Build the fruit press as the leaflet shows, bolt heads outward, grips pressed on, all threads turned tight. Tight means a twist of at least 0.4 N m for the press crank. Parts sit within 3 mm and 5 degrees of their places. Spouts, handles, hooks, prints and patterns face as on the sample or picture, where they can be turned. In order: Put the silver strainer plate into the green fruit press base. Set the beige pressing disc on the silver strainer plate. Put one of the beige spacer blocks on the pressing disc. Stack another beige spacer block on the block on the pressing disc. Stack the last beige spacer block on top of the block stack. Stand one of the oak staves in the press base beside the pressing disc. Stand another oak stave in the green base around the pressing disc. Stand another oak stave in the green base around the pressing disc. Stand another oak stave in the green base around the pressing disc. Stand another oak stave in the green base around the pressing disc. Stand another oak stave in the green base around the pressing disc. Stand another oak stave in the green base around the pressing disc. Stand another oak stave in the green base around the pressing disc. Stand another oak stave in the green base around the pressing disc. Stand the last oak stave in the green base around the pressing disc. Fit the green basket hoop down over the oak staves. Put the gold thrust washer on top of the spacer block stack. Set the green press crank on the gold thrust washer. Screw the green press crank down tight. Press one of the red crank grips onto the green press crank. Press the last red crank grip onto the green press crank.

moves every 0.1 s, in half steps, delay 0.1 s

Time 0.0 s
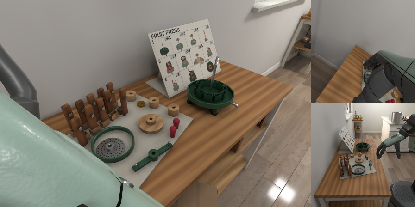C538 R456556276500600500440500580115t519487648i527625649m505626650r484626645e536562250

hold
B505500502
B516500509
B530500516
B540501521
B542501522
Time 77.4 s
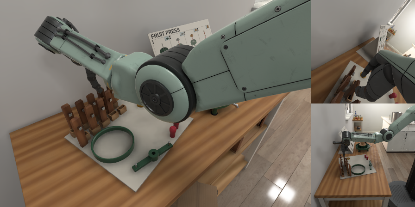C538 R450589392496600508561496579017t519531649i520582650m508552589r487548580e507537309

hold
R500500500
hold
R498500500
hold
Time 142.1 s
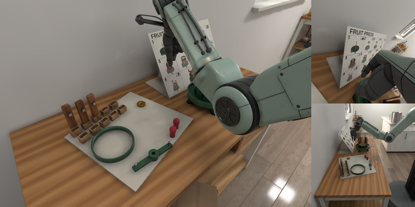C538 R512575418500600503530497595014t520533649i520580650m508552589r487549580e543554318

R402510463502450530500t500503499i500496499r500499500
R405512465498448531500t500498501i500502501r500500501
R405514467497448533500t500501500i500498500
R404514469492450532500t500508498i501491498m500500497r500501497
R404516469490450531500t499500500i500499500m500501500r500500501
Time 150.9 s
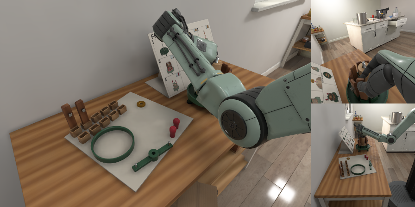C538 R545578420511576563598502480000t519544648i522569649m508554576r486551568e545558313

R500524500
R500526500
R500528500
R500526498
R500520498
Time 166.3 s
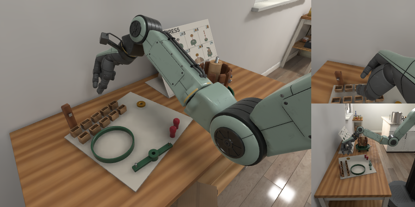C538 R445583379460587471443501582010t519536648i521577650m508552589r487548579e540560306

R397522475500478502500
R404524473500482500500
R419526476500486500500
R452518486
hold
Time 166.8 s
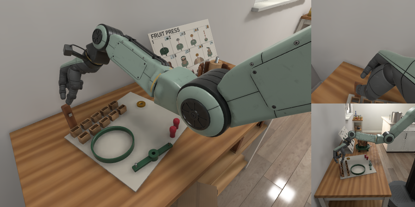C538 R420589372466587463428502570010t519536648i521577650m508552589r487548579e524549312

R502500502
hold
hold
hold
R498502502
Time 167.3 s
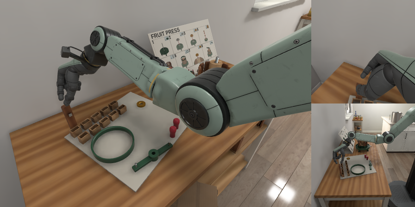C538 R420590372466587464429501570010t519536648i521577650m508552589r487548579e523548312

hold
hold
hold
hold
R500508498
R502518498t500501500i500499500
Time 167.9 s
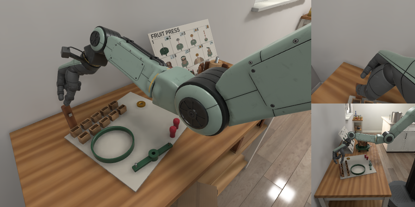C538 R419590372465587464429501570010t519536648i521577650m508552589r487548579e523548312

R502526498500498500500t500504500i500496500
R500530500
R500522500i500496500
R500512500t500503500i500496500
R500506500i500496500
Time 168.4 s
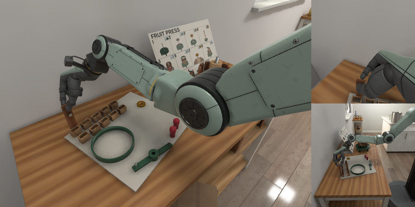C538 R419596372466587464428501570005t519539648i521573650m508552589r487548579e523548312

Rt500503500i500496500
Rt500503500i500496500
Rt500503500
Rt501505499i501494498m500500499r500500499
Rt501512496i502488495m500500496r500500497
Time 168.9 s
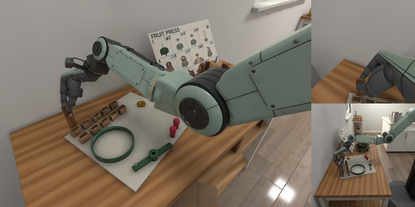C538 R419597372466587464428501570000t519542649i521569651m508552589r487548579e523548312

Rt502518494i503482493r500500496
Rt502517494m500500496
Rt502517494m500500496r500500497
Rm500500496r500500497
R500498500t502517494i503482493m500500496r500500497
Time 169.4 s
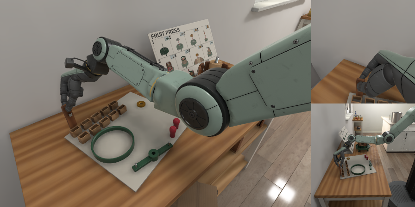C538 R419597372466587464428501570000t519543648i522568650m508553584r487548575e523548312

R502496498m500500496r500501497
Rr500501497
R500500500m500500497r500501497
Rm500501497r500501497
hold
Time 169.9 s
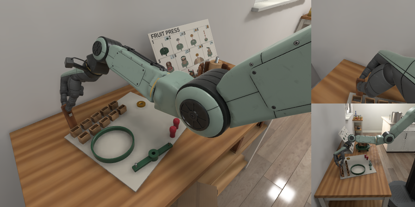C538 R420597371466587464428501570000t519543648i522568650m508553579r487549570e523549312

R500492500
R500478500m500500499r500502499
R500460500
R502442500
R511432502500510502500
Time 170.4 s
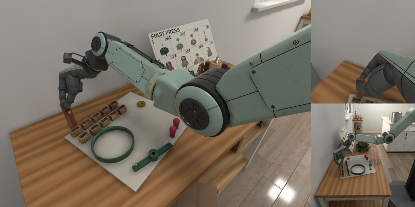C538 R420592372466587464428501570000t519543648i522568650m508554576r487552568e523548312

R526432507500524502500
R545440511498534500500
R563450518498538500500
R578462522500538500500
R589470524500538500500
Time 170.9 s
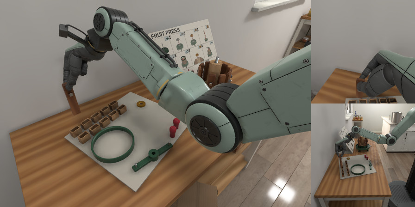C538 R429575375457586473447500585000t519543648i522568650m508554576r487552568e529555307

R597478525500538498500
R604484527500538498500
R606488527500536498500
R608492528500538498500
R608496528500538498500
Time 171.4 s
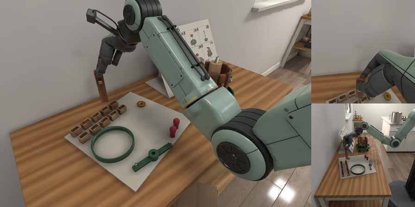C538 R455568382450586490480499598000t519543648i522568650m508554576r487552568e541563300

R606498527498538498500
R606500527498538498500
R606504529500538498500
R604506529500538498500
R604506529500538498500
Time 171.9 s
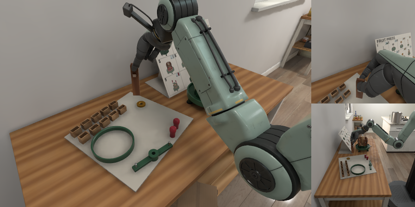C538 R484567391450586508516500599000t519543648i522568650m508554576r487552568e550568295

R604506529499538496500
R604506529500540498500
R604510529500540498500
R604512529500538498500
R603512532500538498500
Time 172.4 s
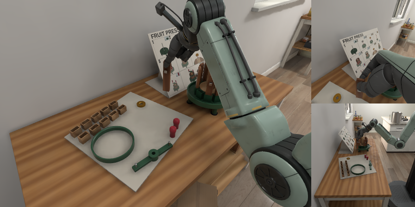C538 R513569399456586525551501586000t519543648i522568650m508554576r487552568e557570292

R599512532500540498500
R592514532500540498500
R584516529500540498500
R571514526500540498500
R556514523500538498500
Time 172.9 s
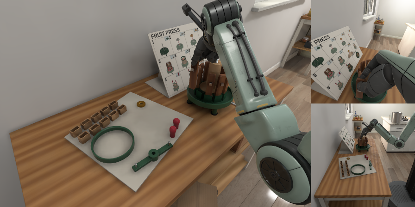C538 R540572408468586539578501562000t519543648i522568650m508554576r487552568e560569294

R536512515500530498500t503517494i503483494
R514506507
R500500502500504500500
R500500500
hold
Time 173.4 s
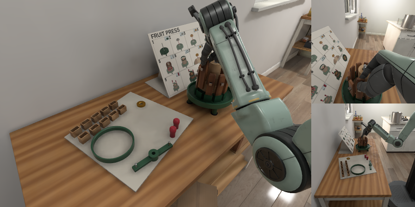C538 R548574412477587544590501545000t519543648i522568650m508554576r487552568e559568298

hold
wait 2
R500502498
hold
R500500500
hold
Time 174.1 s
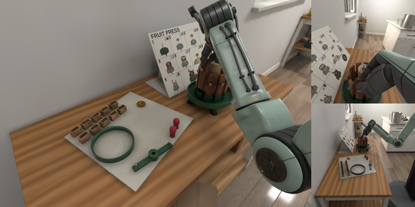C538 R548574411477587544590501545000t519543648i522568650m508554576r487552568e559568297

hold
R500504500502506498500
R500510498502512498500
R500514498
R500514500
R500516500
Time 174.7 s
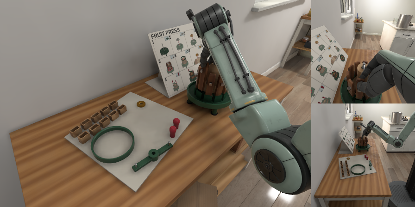C538 R549577411480587546592500540000t519543648i522568650m508554576r487552568e559568297

R500520500
R500524498
R500526498
R500526500
R500526500
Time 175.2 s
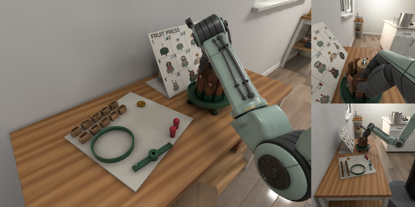C538 R549583411480587546592500540000t519543648i522568650m508554576r487552568e559569295

R500522500
R500514500
hold
hold
Rt503513496i502487495
R500498500t501504499i501495499
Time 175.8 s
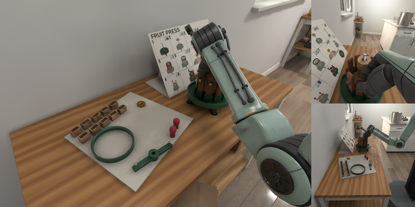C538 R549587411480586546592500540000t519544648i522568650m508554576r487552568e560570293

Rt500499500i500501500
hold
Rt500499500i500501500
R500500500
Rt500498500i499503500
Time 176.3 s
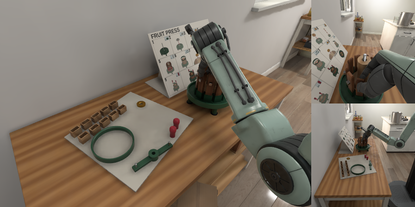C538 R549587411480587546592500540001t519541648i522570650m508554576r487552568e560570293

Rt500497499i499503499
hold
Rt500499500i500502500m500500502r500498505
R500498500m500499508r500497508
R500492500m500499506r500497508
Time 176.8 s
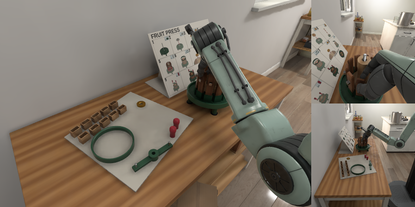C538 R549587411480587546592500540006t519538648i521573650m508554576r487551569e560570293

R500482500m500497507r500499506
R500470500m500498505r500500504
R493464497r500500503
R470466484498492498500m499500503
R442474467495484495500m499501502
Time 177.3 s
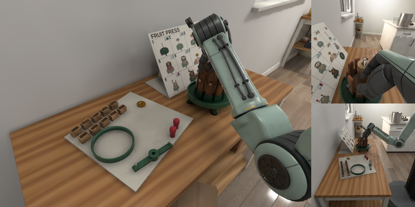C538 R548581411480586546592500540004t519539648i521574650m509550586r487549578e559569295

R423490455492478493500
R414508449491472494500m500501502
R411522447488468492500m500501502
R411530447486466491500
R413536447486466491500
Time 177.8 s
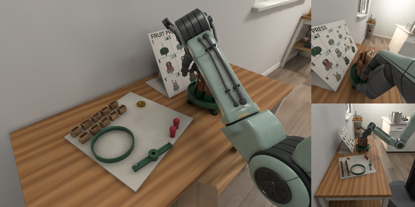C538 R527580399477591535581498559005t519539648i521574650m508552589r487549579e555570291

R415540446488466490500
R416542448489464488500
R416542448489464488500
R414544449489466488500
R414544449491466488500
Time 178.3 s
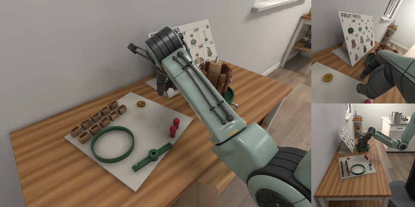C538 R504591383479596517557498582005t519539648i521574650m508552590r487549579e552571285

R416546448493466485500
R415546446493466485500
R415546446493466487500
R415546446496466489500
R415546446496468489500
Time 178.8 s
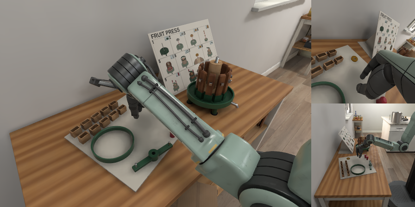C538 R480604368491599505527498596005t519539648i521574650m508552590r487549579e546570282

R418544448498470488500
R425540452498476492500
R438534460499482494500
R467518478
hold
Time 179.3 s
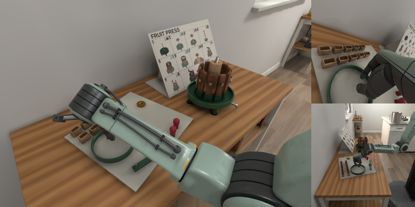C538 R459616355500600502502498600005t519539648i521574650m508552590r487549579e538568281

hold
R500498502
Rt500499501i499501500
Rt500488503i499516501m500502506r500500502
Rt497461502i498545496m498519530r499503518
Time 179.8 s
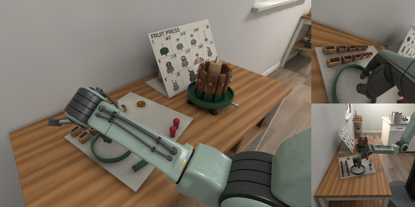C538 R458616354500600501502499600005t519539648i521574650m508552590r487549579e537568281

Rt500435489i501566484m497561545r497534550
Rt500434478i502563476m496591532r495578552
Rt499455478i506538480m498580509r498595527
Rt500477484i506518488m501545493r501573499
Rt502489491m502520492r502538486
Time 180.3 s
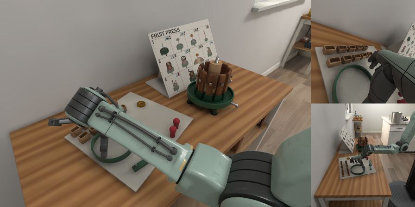C538 R458616354500600501502499600115t518468636i522649631m504636635r482616637e537568281

Rm501509496r501516491
Rt501499497
hold
hold
R502510500500498500500t500503502i500498503m500497503r500497503
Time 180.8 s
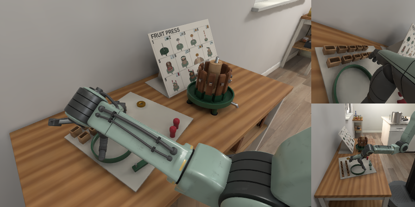C538 R458616354500600501502499600115t519457626i527655626m505656627r484656623e537568281

R502522498t501506504i500495505m500495505r500495505
R502534498t501505504m500495505r500495505
R500538500t501503503i500498501m500499500r500496504
R500530500t500505504i500496502m500498500
R500516500t500499500i501499502m500498502
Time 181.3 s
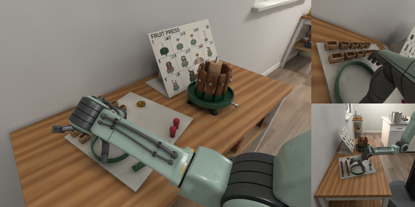C538 R459623354500600501501499600115t520462630i527650631m505651632r484651628e538568281

Rt500501501i501500500m500500501
R502502500t500509505i500495503m500497502
Rt500500502i500498502m500499501r500498501
R500500500t500503504i500495505m500495505r500495504
Rt500496499i500494506m500493507r500492507
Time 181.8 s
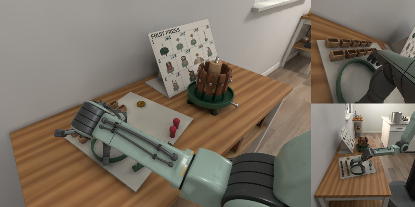C538 R459625354500600501501499600115t520468634i527646634m505648633r484649629e538568280

Rt500497497i500490507m500490508r500490509
Ri500489508m500489508r500489508
Ri500491506m500489507r500488508
Rt500504503i500499500m500500499r499496502
Rt500514509i500495500m500499498
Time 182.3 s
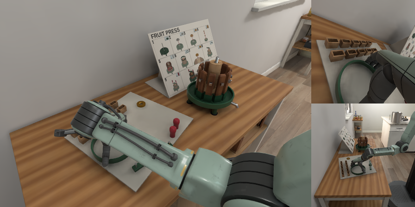C538 R459625354500600502501498600115t520463632i527636643m505636644r484635641e538568281

Rt500524513i499489502m500497498
Rt500517508i499490503m500496500
Rt500517506i499483506m500489504r500499501
Rt499518506i499480508m500487505r500496503
Ri499478508m500486505
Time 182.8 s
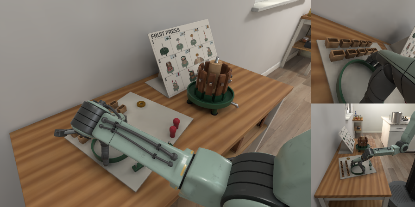C538 R459625354500600501501499600115t521473640i527637641m505638642r483634641e538568281

Rt498519506i500477507m501486504r501495502
Rt497520506m501486503r501493502
Ri499476507m501485503
hold
R500500500t496521506i499475507
R500490500
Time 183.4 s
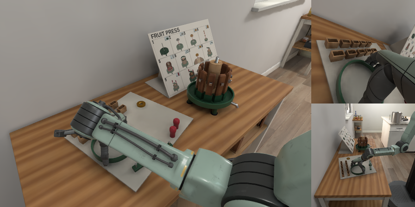C538 R459625354500600502501498600115t522473640i528636643m505637644r484632643e538568280

R505476503t495523506i499473507m501484503
R524456519
R550440534502500498500t496524507i499471507m501483503r500494502
R566434543501500496500
R571434548501500494500t496525507i499470507r501493502
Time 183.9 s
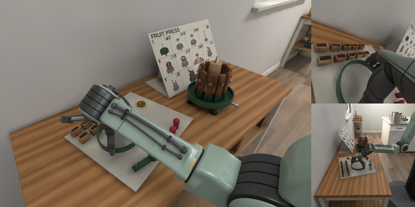C538 R466615359501600502501498600115t521473640i528636643m505637644r484632643e541569281

R574436552503500493500
R574438552505500493500
R574440552504500491500t496524507m500483503
R574440552504500491500
R576440552504502491500
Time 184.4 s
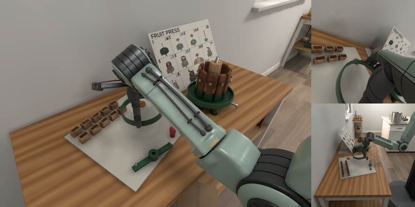C538 R487598373507600505500495600115t520472640i528635643m505636644r484631643e547570284

R576440552504502491500t495523506i498470507r500493502
R574440552503500493500
R577442553503500493500
R579444553503500493500t495522506i499469507m501483503
R579446553503500493500
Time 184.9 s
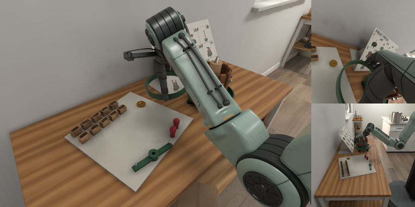C538 R509582387513599507500493600115t520472640i528635643m505636644r483631643e549569291

R579448555
R581452555502502498500
R583456556
R586466558498500502500t496522506i499468507m501482503r501493502
R590480561497500507500
